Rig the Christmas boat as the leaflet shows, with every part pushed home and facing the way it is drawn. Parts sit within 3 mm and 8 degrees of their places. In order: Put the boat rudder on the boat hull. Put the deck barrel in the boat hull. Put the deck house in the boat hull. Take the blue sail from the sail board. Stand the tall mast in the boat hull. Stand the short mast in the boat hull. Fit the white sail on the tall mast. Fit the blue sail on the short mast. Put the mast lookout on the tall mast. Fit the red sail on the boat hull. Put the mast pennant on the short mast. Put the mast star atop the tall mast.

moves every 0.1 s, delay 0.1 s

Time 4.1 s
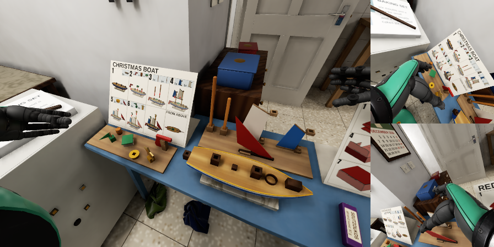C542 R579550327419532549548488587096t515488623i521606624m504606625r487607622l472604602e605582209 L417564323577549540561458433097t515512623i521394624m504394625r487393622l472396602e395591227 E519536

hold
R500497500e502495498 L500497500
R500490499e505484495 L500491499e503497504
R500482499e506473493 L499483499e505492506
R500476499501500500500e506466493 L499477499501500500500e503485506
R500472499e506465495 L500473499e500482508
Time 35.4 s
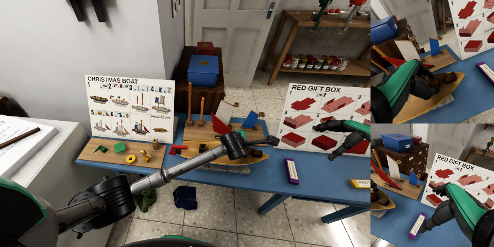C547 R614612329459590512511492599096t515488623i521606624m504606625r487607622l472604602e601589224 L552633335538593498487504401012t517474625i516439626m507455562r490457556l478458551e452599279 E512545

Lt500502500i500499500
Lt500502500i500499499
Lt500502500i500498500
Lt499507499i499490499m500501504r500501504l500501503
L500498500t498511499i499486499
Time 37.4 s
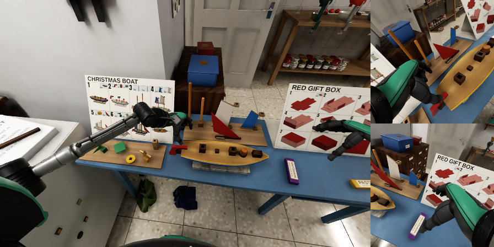C547 R614612329459590512511492599096t515488623i521606624m504606625r487607622l472604602e601589224 L492627350530595488450506414048t515496625i515411625m507456574r490460566l479461559e402585280 E512545

L448506507501512502500
L448507506501512502500
L448507505501512501500
L449508504500512501500
L449509503500511502500
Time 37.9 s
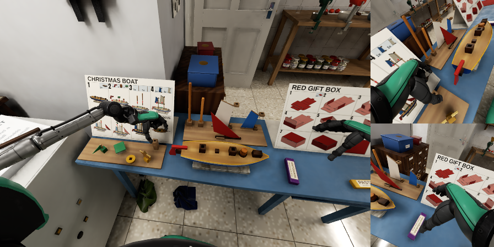C547 R614612329459590512511492599096t515488623i521606624m504606625r487607622l472604602e601589224 L463630354524596485432506427048t515496625i515411625m507456574r490460566l479461559e389573276 E512545

L449510502501511502500
L449511500501511502500
L449513499501510502500
L450515499501509501500e499498500
L454518498500508501500
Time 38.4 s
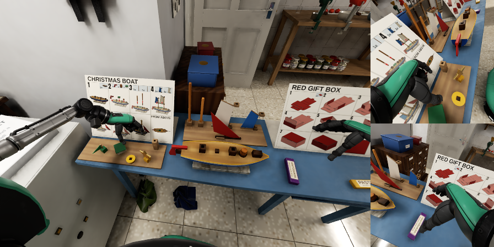C547 R614612329459590512511492599096t515488623i521606624m504606625r487607622l472604602e601589224 L438636354519597483420505441048t515496625i515411625m507456574r490460566l479461559e385570273 E512545

L460519497500507501500
L473519497500505501500
L484516498500504502500
L492511499
L496505500
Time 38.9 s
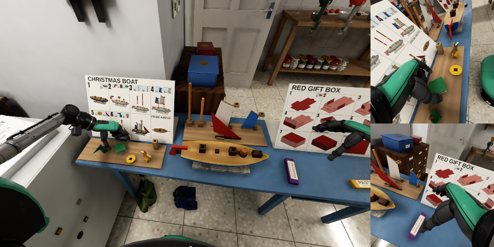C547 R614612329459590512511492599096t515488623i521606624m504606625r487607622l472604602e601589224 L419646353515597481413504451048t515496625i515411625m507456574r490460566l479461559e387573275 E512545

hold
hold
hold
L501507499t500496500i500505500
L501514498
L501514497t500496500i500505500
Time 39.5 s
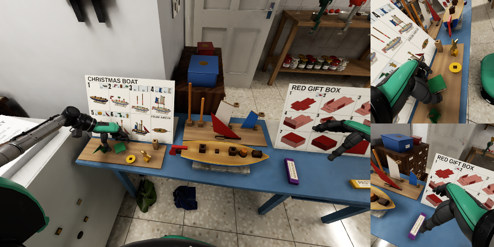C547 R614612329459590512511492599096t515488623i521606624m504606625r487607622l472604602e601589224 L419649353515597481413504451045t515494625i515413625m507456574r490460566l479461559e388574275 E512545

L501510498t500497500i500505500
L501506499500501500500t500497500i500505500
Lt500497500i500505500
Lt500497500i500505500
Lt500496500i500505500
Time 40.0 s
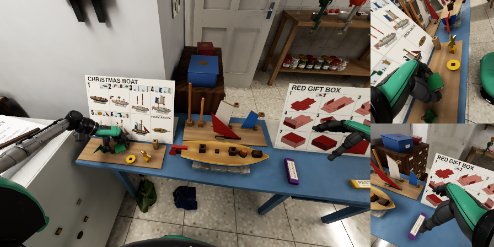C547 R614612329459590512511492599096t515488623i521606624m504606625r487607622l472604602e601589224 L419653352515597481413504452036t515489625i515421625m507456574r490460566l479461559e390576276 E512545

Lt500496500i500505500
Lt500496500i500505500
Lt500496500i500505500
Lt500496500i500505500
Lt500495500i500505500
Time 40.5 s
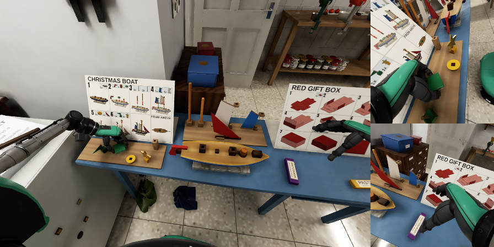C547 R614612329459590512511492599096t515488623i521606624m504606625r487607622l472604602e601589224 L419653352515597481413504452027t515484625i515429626m507456574r490460566l479461559e390576276 E512545

Lt500498500i500502500
Lt500493499i501507499m500501499r500500499l500500499
Lt500488498i501511497m500500497r500500497l500500497
Lt501487498i502513497
Lt501486497i502515496m500500497r500500497l501499497
L500498500m500500497r500500497
L501490500500499500500m500500497l501499498
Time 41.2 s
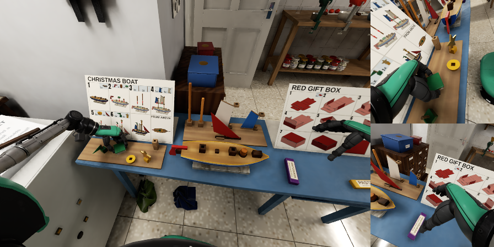C547 R614612329459590512511492599096t515488623i521606624m504606625r487607622l472604602e601589224 L419653352515597481413504452023t515481624i516431625m507456571r490460563l479460556e390576276 E512545

L504481501500498500500t501486498i501514497m500500497r500500497l500500498
L514474503500495500500
L525470503500493500500m500500497r500499497l500500498
L536471503500491500500e488486495
L544474503500490499500m500500497r500499498l500499498e492488498
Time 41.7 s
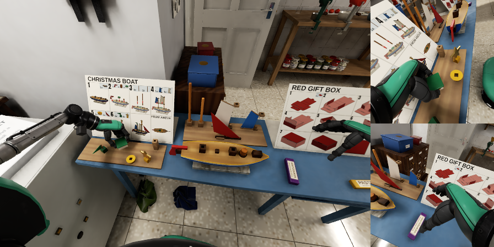C547 R614612329459590512511492599096t515488623i521606624m504606625r487607622l472604602e601589224 L425643353515597482416503446023t515481624i515431625m507456566r490459559l479460553e385572273 E512545

L549478502500489499500
L550481501500488499500
L550484499500487499500m500499499r500499499l500499499
L551485498501486499500
L552486496501485500500
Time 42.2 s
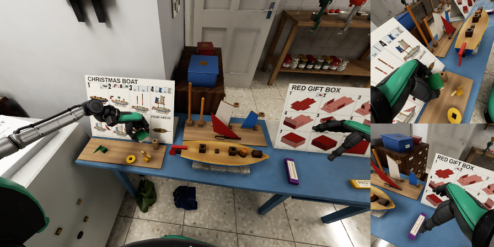C547 R614612329459590512511492599096t515488623i521606624m504606625r487607622l472604602e601589224 L451631354519597485430503429023t515481624i515431625m507456563r490458556l478459551e384568273 E512545

L552488494500485500500
L552490494500486499500
L552491493500486499500
L551492491500485500500
L551493490500485500500
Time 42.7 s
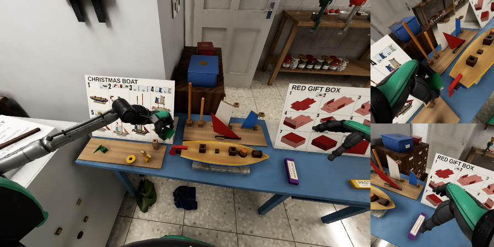C547 R614612329459590512511492599096t515488623i521606624m504606625r487607622l472604602e601589224 L480625351523597491451504413024t515481624i515431625m507455563r490458556l478458551e392576278 E512545

L551495488500486500500
L551496487500487500500
L551498485500488500500
L550501484500488500500e547519506
L546504483501490501500e544515504
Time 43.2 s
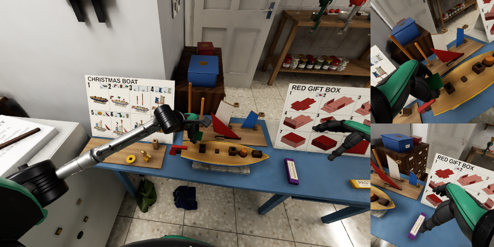C547 R614612329459590512511492599096t515488623i521606624m504606625r487607622l472604602e601589224 L508623345525597497475503403024t515481624i515431625m507455563r490458556l478458551e414591283 E512545

L539507484501492501500e538512500
L527510488500494500500
L516511492
L508509496500498500500
L503504498
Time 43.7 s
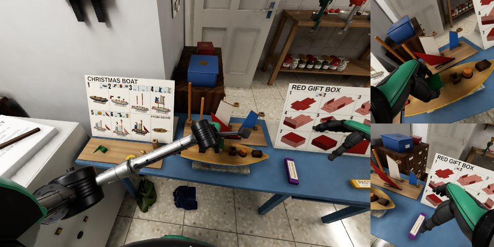C547 R614612329459590512511492599096t515488623i521606624m504606625r487607622l472604602e601589224 L526627338524597501488504401024t515481624i515431625m507455563r490458556l478458551e432596283 E512545

L501501499
hold
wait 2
L499501500
L499503501500501500500
L499505501
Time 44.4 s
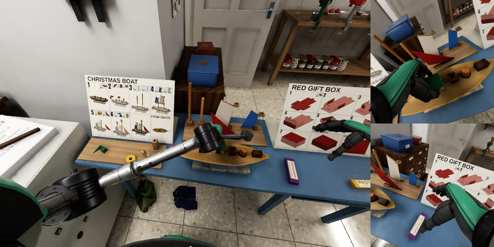C547 R614612329459590512511492599096t515488623i521606624m504606625r487607622l472604602e601589224 L527628337524597501489504401024t515481624i515431625m507455563r490458556l478458551e433597282 E512545

L500505501500501499500
L500505500
L499505500
L499505500
L500505500
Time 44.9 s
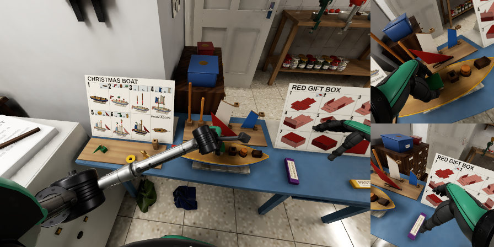C547 R614612329459590512511492599096t515488623i521606624m504606625r487607622l472604602e601589224 L527631338525597501488504401024t515481624i515431625m507455563r490458556l478458551e432597281 E512545

L500505500
L500505500t500486498r499499500
L500505500
L500505500
L500504500
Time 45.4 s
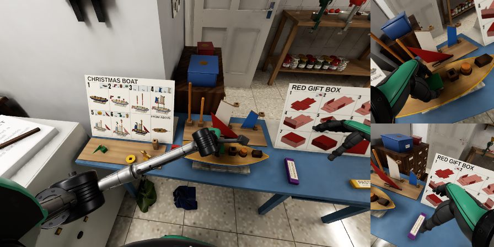C547 R614612329459590512511492599096t515488623i521606624m504606625r487607622l472604602e601589224 L527634338525597500488504401024t515481624i515431625m507455563r490457556l478458551e432598281 E512545

hold
L500500500
hold
hold
hold
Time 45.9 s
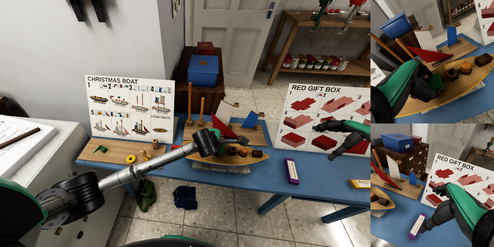C547 R614612329459590512511492599096t515488623i521606624m504606625r487607622l472604602e601589224 L527634338525597501488504401024t515481624i515431625m507455563r489457556l478458551e432598280 E512545

L500500500
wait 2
Ri501500500r500495501
Rm501500500r500472499l501485506
Ri502500500m502500500r501440477l505454502
Rr502443452l507438477
Rr505469449l506455454
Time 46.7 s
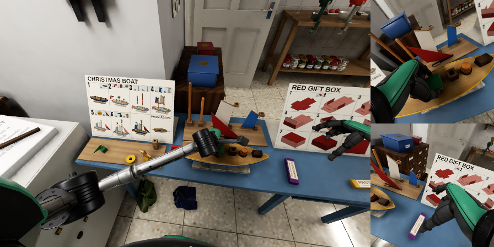C547 R614612329459590512511492599096t515488623i523605624m505606625r486556609l473569608e601589224 L527634338525597501488504401024t515481624i515431625m507455563r489457556l478458551e432598281 E512545

Rr502494470l504484459
Rr500500490l501499482
hold
R498499503500500499500t500504501i500493501m500496500r500500498l500501497 Lt500492499i501509498
R492497512500500497500t500510501i500487501m500490500l500501497 L500501500t500499500i500501500
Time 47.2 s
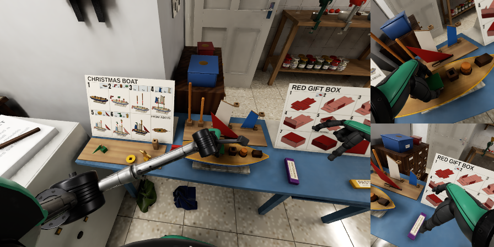C547 R614612329459590512511492599096t515488623i523605624m506606625r490540567l479538563e601589224 L527634338525597501488504401024t515481624i515431625m507455563r489457556l478458551e432598281 E512545

R484496522500500493500t500511501i501486501m500488500r500500499 L500502500t500501500i500499500
R477498531499501489500t500513500i501489500m500488500 Lt500501500i500499500
R473499536499501487500t500512500i500489500m500488500 Lt500502500i500498500
R472500539499501485500t500512500i500489500m500488500 Lt500503500i500498500
R472501539499502483500t500513500i500489500m500488500 Lt500508500i500491500m500501503r500501502l500501502
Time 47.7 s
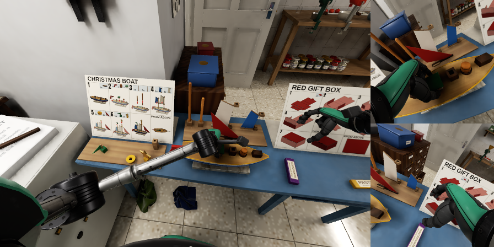C547 R604612343475596510510492599064t515507624i524584626m506587625r490540566l478539560e600588233 L527635338525597501488504401027t515483624i514429626m507455563r489457556l478458551e432598280 E512545

R472502538500502483500t500511500i500489500m500488500 Lt500513500i500487500m500501507r501503504l500501503
R472503537500501483500t500510500i500494500m500489500 Lt500513500m500502507r500502506l501502506
R472504536499501482500t500502500i500496500m500495500 Lt501510499i501495500m499500506r500501504l501501503
R472505537499501482500t500502500m500497500 L500496500m499500504
R472506538500501483500i500498500 L500486500t500500499m500499503r500500502l500500502
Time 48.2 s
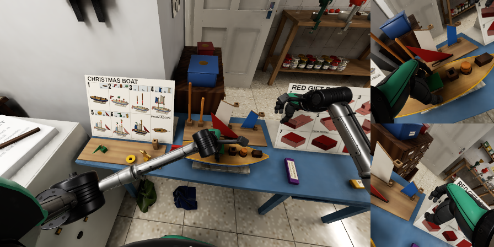C547 R590614364508599508510491599037t515520624i524572626m506572625r490540566l478539560e591587252 L527635338525597501488504401048t515498624i515416626m506457571r490460562l478460556e432598280 E512545

R472508538500501484500t500507499i499495499m500496499r500500499l500500499 L494477501t499494501m500500502
R473509536500501485500t500503500i500499500m500499500r499500500 L482474503500500499500t499492501r500500502
R476509531500501488500i500501500 L468475505500500497500r500500502l500500502
R483510522500501491500r500500501l501500500 L457480506499500497500r500500502
R489509513500500494500 L450485506499501497500l501500501e452486494
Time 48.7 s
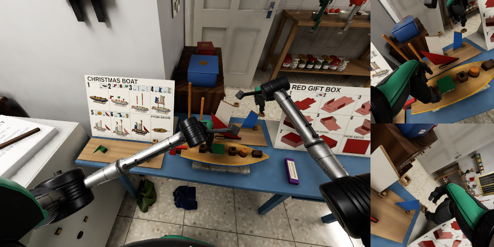C547 R577618383533594507509490599031t515523624i524570625m506570625r490540566l478539559e576581271 L517623339528596501488504401041t515492625i515416626m506457574r490460565l478460559e426596281 E512545

R495506506 L448488507499501496500l501501501e448482490
R498503502 L447490508499500496500e450479486
L447493507499500496500e452475484
L447494507499501496500
L446496508499501496500
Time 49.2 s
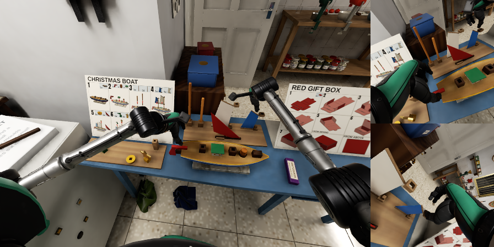C547 R575620385536593507508489599032t515523624i524571625m506570625r490540566l479539559e571579275 L489618343534594499488504401040t515491625i515416626m506457574r490460566l479461560e399586275 E512545

L447498508500500496500
L451500507500500497500
L457501506499500498500
L468504505499500498500
L480506503
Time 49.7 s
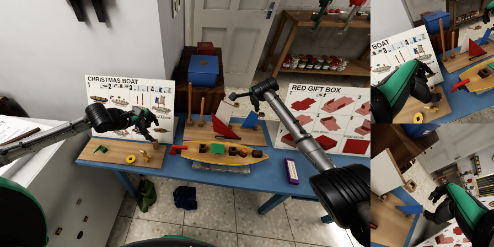C547 R575620385536593507508489599032t515523624i524571625m506570625r490540566l479539559e571579275 L463617347540592498488503401040t515491625i515416626m506457574r490460566l479461560e379566266 E512545

L490505501
L496503500
L498501500
hold
hold
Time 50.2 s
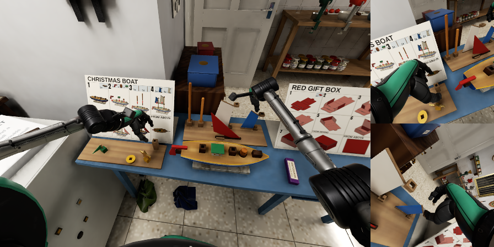C547 R575620385536593507508489599032t515523624i524571625m506570625r490540566l479539559e571579274 L459619347541591498487503401040t515491625i515416626m506457574r490460566l479461560e377562264 E512545

R500508500t500502500i500498500m500498500
R500515500500501499500t500505500i500495500m500495500
R499519499t500505500i500495500
R499518499t500505500i500495500m500495500
R500517499t500504500i500495500m501495500
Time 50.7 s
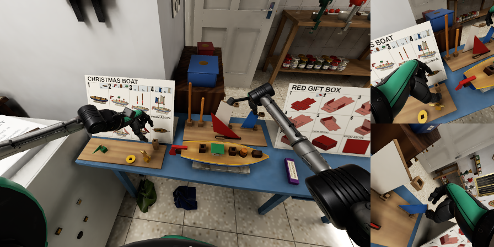C547 R575627385537593506509490599023t515528624i524566625m506566625r490540566l479539559e570580274 L459619347541591498487503401040t515491625i515416626m506457574r490460566l479461560e377562264 E512545

R500514499t500504500i500495500m501495500
R499511499t500504500i500494500m500495500
R500509499t500504500i500494500m500495500
Rt500504500i500494500m500495500
R500501500t500505500i500494500m500495500
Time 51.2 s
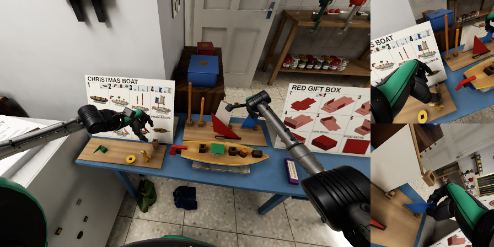C547 R575633385537593506509489599008t516534624i524557626m506558626r490540566l479539559e568581274 L459619347541591498487503401040t515491625i515416626m506457574r490460566l479461560e377562264 E512545

Rt499505500i500494500m500494500
Rt499505500m500495500
Rt500502499m500499499
Rt501509496i499495497m499497497r500500499l500500499
Rt502517493i498492496m499493495r500500497l500500497
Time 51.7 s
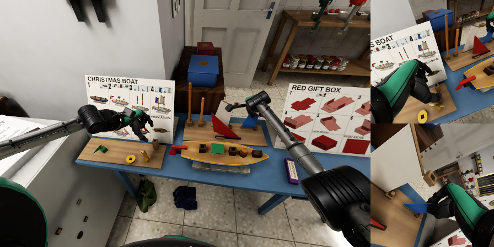C547 R575633385537593507509489599000t515537625i524552626m507553626r490540566l479539559e568581274 L459619347541591498487503401040t515491625i515416626m506457574r490460566l479461560e377562264 E512545

Rt503521492i497491496m499491495
Rt503519492r500500497l501500497
Rt502518493i497490496r500500497
R500498500r500500497l501501498
R500493500r500500497l500500498
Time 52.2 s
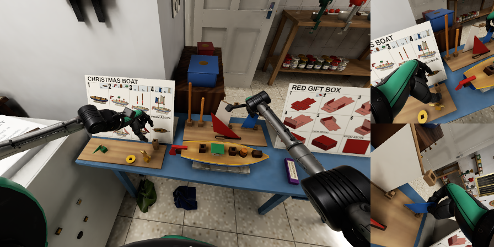C547 R575633385537593507509489599000t515539624i524552626m506553625r490540562l479539556e568581274 L459619347541591498487503401040t515491625i515416626m506457574r490460566l479461560e377562264 E512545

R500487499
R500480497499500501500r500501497l500500498
R501474494499500503500
R505469483501500507500
R508468470501499511500r499501499l500501499
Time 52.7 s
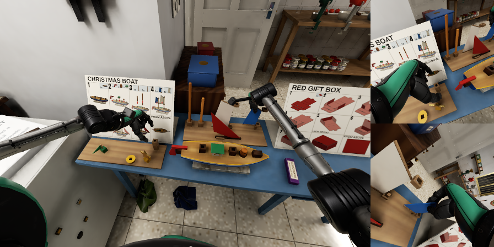C547 R575623383534594506510490599000t515539624i524551626m506553625r490541558l479540552e571581273 L459619347541591498487503401040t515491625i515416626m506457574r490460566l479461560e377562264 E512545

R510470462501498515500
R510472459501498517500
R510475459501499518500t503518493r500501499l500501499
R510478460501499518500
R510479460501498518500
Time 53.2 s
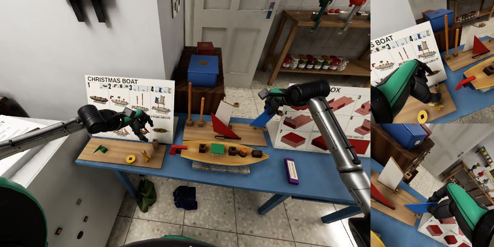C547 R579608362506599511510489599000t515539624i524552626m506553625r490542556l478541551e585589256 L459619347541591498487503401040t515491625i515416626m506457574r490460566l479461560e376562264 E512545

R510480459500498518500e520504466
R511480457500498518500
R511480456501498518500
R510482458501499516500
R509486463500499513500
